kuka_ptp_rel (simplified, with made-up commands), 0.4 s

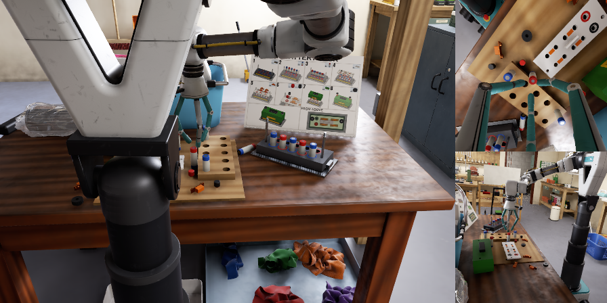R joints 64 26 -90 99 65 -83 57, 534 -33 103, 0 0 -100, 95 31 0, 31, tips 0 -22 199, 19 11 200, -19 11 199. Torso joints 480. Base. Camera -447 -155 596, 88 2 -47, 3 -100 0

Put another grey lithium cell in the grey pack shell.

PTP_REL {A1 -0.26, A2 -0.27, A3 -0.13, A4 -0.29, A5 -0.27, A6 0.20, A7 0.07}
GRIP(30.8)
